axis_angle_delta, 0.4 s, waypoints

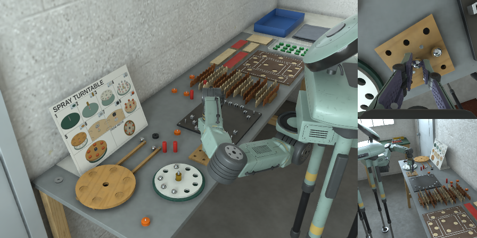R 531 -79 41, 0 -1 -100, -77 -63 1, 18. Base. Camera 394 1103 992, 18 -81 -56, -98 -21 -1

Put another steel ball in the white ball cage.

position: 3.1 3.0 5.5; rotation: 0.07 0.00 1.00 6.2; gripper: 0.0
base: 0.0 0.0 0.0
